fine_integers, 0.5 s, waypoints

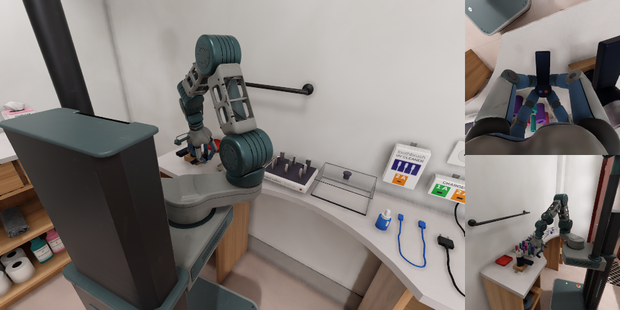R 406 158 882, 23 -4 -97, 94 28 21, 24, tips 0 -21 156, 24 0 157, 0 22 157, -20 0 157. Base. Camera -326 -307 1351, 81 36 -47, 41 -91 1
40631,15802,88205,17567,23355,1554,2441,0,-2121,15558,2359,0,15695,0,2220,15691,-2030,0,15665,0,0,0

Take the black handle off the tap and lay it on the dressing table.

40384,15527,82240,17617,22523,510,956,0,675,13754,-2295,0,12116,0,-2371,12093,2345,0,12179,-4,0,-3
